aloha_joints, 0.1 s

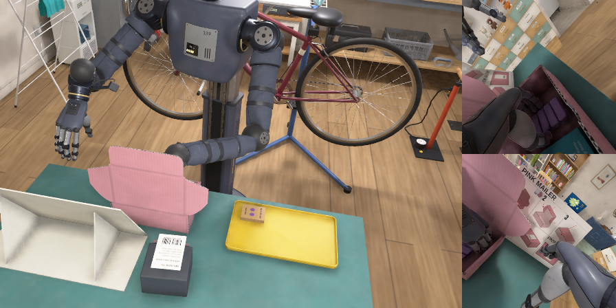R joints 43 24 -30 102 32 -91 22, 597 -151 189, 0 0 -100, 97 24 0, 96, tips 15 -12 123, 21 106 124, 4 106 125, -13 107 122, -28 104 102. L joints 35 13 -33 80 51 -72 -50, 578 49 28, 13 3 -99, -25 97 0, 50, tips 16 -13 124, 21 -78 125, 4 -78 125, -13 -78 121, -28 -75 109. Torso joints 786. Base. Camera 1345 619 969, -74 -28 -62, -41 91 7
[0.610, 0.234, -0.581, 1.390, 0.890, -1.257, -0.865, 0.52, 0.016, -0.013, 0.124, 0.021, -0.078, 0.125, 0.004, -0.078, 0.125, -0.013, -0.078, 0.121, -0.028, -0.075, 0.109, 0.758, 0.427, -0.529, 1.789, 0.561, -1.588, 0.382, 1.00, 0.015, -0.012, 0.123, 0.021, 0.106, 0.124, 0.004, 0.106, 0.125, -0.013, 0.107, 0.122, -0.028, 0.104, 0.102, 0.786, 0.000, 0.000, 0.000]

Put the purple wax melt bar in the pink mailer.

[0.629, 0.236, -0.558, 1.463, 0.884, -1.334, -0.814, 0.60, 0.016, -0.009, 0.124, 0.021, -0.083, 0.125, 0.004, -0.083, 0.125, -0.013, -0.084, 0.121, -0.027, -0.084, 0.109, 0.756, 0.428, -0.529, 1.788, 0.560, -1.586, 0.382, 1.00, 0.015, -0.012, 0.123, 0.021, 0.106, 0.124, 0.004, 0.106, 0.125, -0.013, 0.107, 0.122, -0.028, 0.104, 0.102, 0.787, 0.000, 0.000, 0.000]
